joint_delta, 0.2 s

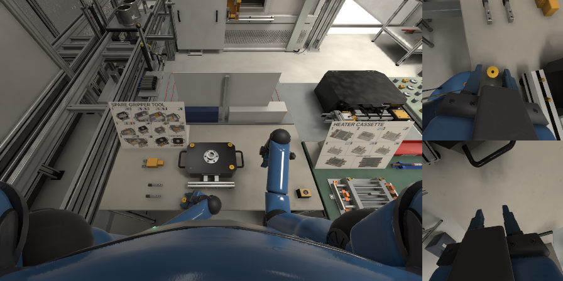R joints 10 4 104 0 -108 -85, 452 -279 139, 0 0 -100, 97 -25 0, 44. L joints -56 -11 87 -34 -103 127, 280 135 21, 23 64 -73, 94 -34 0, 48. Torso joints 845. Base. Head 0 58. Camera 99 0 906, 53 0 -85, 0 -100 0

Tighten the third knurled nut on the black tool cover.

R500500501500500500500 L508486550502480474500 B500500500 E500500
